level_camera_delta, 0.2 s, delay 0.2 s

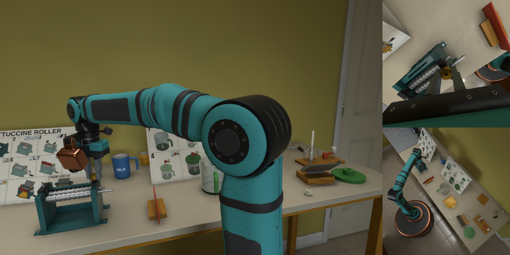R -338 321 719, 0 100 0, 98 0 -21, 25. Base. Camera 472, -1 23 97, 100 3 0

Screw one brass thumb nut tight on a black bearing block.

R500500500500612500475
